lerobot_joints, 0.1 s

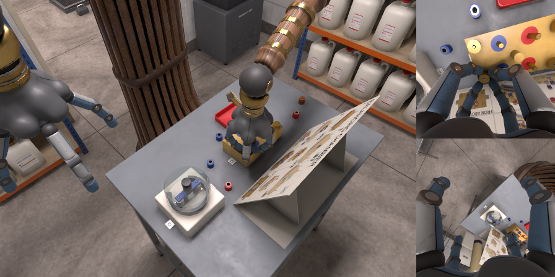R joints 107 106 -84 117 107 -88 -73, 412 -628 372, 0 0 -100, 10 99 0, 195, tips 0 -110 179, 109 0 179, 0 109 179, -109 0 179. L joints -3 89 -111 85 -88 69 -157, 585 -207 79, -1 0 -100, -43 90 1, 27, tips 0 22 177, 25 5 177, -3 -25 178, -21 3 176. Torso joints 404. Base. Camera 868 -686 816, -43 46 -78, 76 65 -5
{"right_j1.pos": 107.0, "right_j2.pos": 106.4, "right_j3.pos": -83.9, "right_j4.pos": 117.3, "right_j5.pos": 107.1, "right_j6.pos": -87.7, "right_j7.pos": -73.2, "right_grip.pos": 100, "right_thumb_x.pos": 0.0, "right_thumb_y.pos": -109.6, "right_thumb_z.pos": 178.9, "right_index_x.pos": 109.4, "right_index_y.pos": 0.0, "right_index_z.pos": 179.0, "right_middle_x.pos": 0.0, "right_middle_y.pos": 109.4, "right_middle_z.pos": 179.0, "right_ring_x.pos": -109.4, "right_ring_y.pos": 0.0, "right_ring_z.pos": 179.0, "left_j1.pos": -3.0, "left_j2.pos": 89.4, "left_j3.pos": -111.1, "left_j4.pos": 84.6, "left_j5.pos": -88.3, "left_j6.pos": 69.0, "left_j7.pos": -156.9, "left_grip.pos": 14, "left_thumb_x.pos": 0.0, "left_thumb_y.pos": 21.8, "left_thumb_z.pos": 176.9, "left_index_x.pos": 25.5, "left_index_y.pos": 4.8, "left_index_z.pos": 177.3, "left_middle_x.pos": -2.5, "left_middle_y.pos": -25.1, "left_middle_z.pos": 177.7, "left_ring_x.pos": -20.9, "left_ring_y.pos": 3.1, "left_ring_z.pos": 176.1, "t1.pos": 403.8, "forward.pos": 0.0, "left.pos": 0.0, "turn_left.pos": 0.0}

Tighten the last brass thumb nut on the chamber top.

{"right_j1.pos": 107.0, "right_j2.pos": 106.4, "right_j3.pos": -83.9, "right_j4.pos": 117.3, "right_j5.pos": 107.1, "right_j6.pos": -87.7, "right_j7.pos": -73.2, "right_grip.pos": 100, "right_thumb_x.pos": 0.0, "right_thumb_y.pos": -109.6, "right_thumb_z.pos": 178.9, "right_index_x.pos": 109.4, "right_index_y.pos": 0.0, "right_index_z.pos": 179.0, "right_middle_x.pos": 0.0, "right_middle_y.pos": 109.4, "right_middle_z.pos": 179.0, "right_ring_x.pos": -109.4, "right_ring_y.pos": 0.0, "right_ring_z.pos": 179.0, "left_j1.pos": -2.9, "left_j2.pos": 89.6, "left_j3.pos": -110.9, "left_j4.pos": 84.8, "left_j5.pos": -88.1, "left_j6.pos": 69.2, "left_j7.pos": -157.4, "left_grip.pos": 15, "left_thumb_x.pos": 0.0, "left_thumb_y.pos": 24.4, "left_thumb_z.pos": 178.5, "left_index_x.pos": 24.8, "left_index_y.pos": 1.9, "left_index_z.pos": 178.9, "left_middle_x.pos": -0.5, "left_middle_y.pos": -25.0, "left_middle_z.pos": 178.7, "left_ring_x.pos": -24.2, "left_ring_y.pos": 1.3, "left_ring_z.pos": 177.9, "t1.pos": 403.8, "forward.pos": 0.0, "left.pos": 0.1, "turn_left.pos": 0.0}
